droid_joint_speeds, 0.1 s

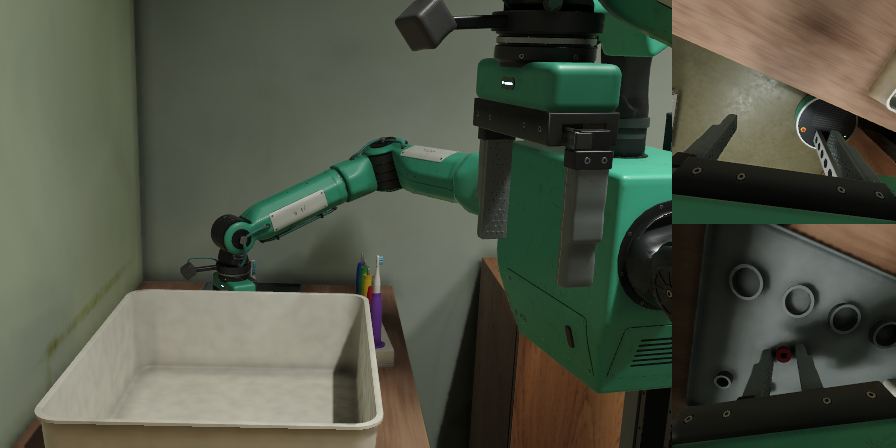R joints 86 77 -105 94 -92 71 1, 518 -552 16, -1 0 -100, 29 -96 0, 28. L joints 166 68 -134 97 118 -115 26, 431 489 473, 0 0 -100, 0 -100 0, 110. Torso joints 599. Base. Camera 685 968 606, -23 -95 -23, -97 23 2

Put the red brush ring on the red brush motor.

[0.00, 0.00, 0.00, 0.00, -0.01, 0.00, 0.01, 0.92, 0.00, 0.00, 0.00, -0.01, 0.00, 0.00, 0.00, 0.00, -0.001, 0.000, 0.000, 0.00]
